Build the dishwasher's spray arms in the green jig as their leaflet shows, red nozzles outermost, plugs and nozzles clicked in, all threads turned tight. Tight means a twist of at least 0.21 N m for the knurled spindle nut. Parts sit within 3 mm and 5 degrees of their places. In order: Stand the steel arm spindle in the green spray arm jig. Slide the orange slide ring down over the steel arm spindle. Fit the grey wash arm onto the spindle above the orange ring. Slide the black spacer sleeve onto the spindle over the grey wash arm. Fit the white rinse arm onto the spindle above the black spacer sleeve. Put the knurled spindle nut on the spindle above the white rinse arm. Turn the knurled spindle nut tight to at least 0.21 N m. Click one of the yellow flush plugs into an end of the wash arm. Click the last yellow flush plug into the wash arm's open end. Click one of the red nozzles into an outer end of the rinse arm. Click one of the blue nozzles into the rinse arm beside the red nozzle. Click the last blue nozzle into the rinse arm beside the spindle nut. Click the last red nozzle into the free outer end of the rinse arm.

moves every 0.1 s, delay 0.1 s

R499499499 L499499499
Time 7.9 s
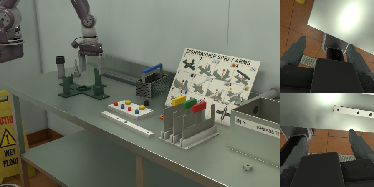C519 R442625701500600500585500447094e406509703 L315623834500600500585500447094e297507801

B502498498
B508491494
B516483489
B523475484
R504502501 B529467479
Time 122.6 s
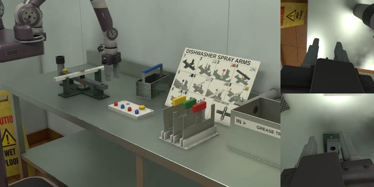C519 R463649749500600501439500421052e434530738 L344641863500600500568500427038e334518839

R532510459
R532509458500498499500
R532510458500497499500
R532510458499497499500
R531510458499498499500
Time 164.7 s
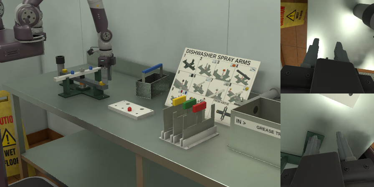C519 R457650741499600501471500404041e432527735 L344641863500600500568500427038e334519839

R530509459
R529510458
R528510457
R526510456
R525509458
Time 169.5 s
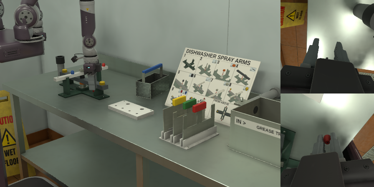C519 R437651723501600500481500402016e430526721 L344641863500600500568500427038e334519839

R457489530500496501500e458491525 Le500500502
R459489532500496501500e456491524 Le501500502
R460489533500497501500
R461489535501497501500
R462489536502497501500
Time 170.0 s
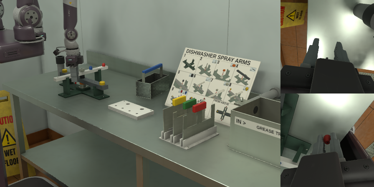C519 R414646741502600499488499401016e411520737 L344641863500600500568500427038e334518840

R463489537502496502500
R465489538501496502500
R467490538501497502500
R471492535501497501500
R477494527501498501500
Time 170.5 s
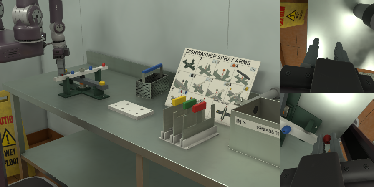C519 R395641761501600499494499400016e393515754 L344641863500600500568500427038e334518840

R484496519501499501500
R492498509501499501500
hold
R500499500
hold
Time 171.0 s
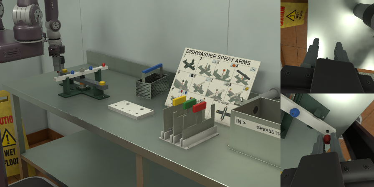C519 R389640768500600500496500400016e386514760 L344641863500600500568500427038e334518839

hold
hold
hold
R501500498
hold
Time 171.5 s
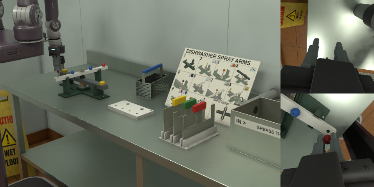C519 R389640768500600500496500400016e386514760 L344641863500600500568500427038e334518840

hold
hold
R499507497
R498513497
R498512498
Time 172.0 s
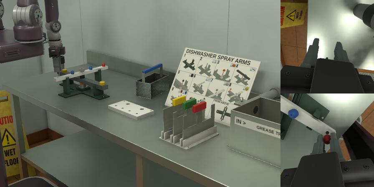C519 R389642768500600500496500400016e387515760 L344641863500600500568500427038e334518840

R499509498
R500507498
R500505499
R500504499
R500505498
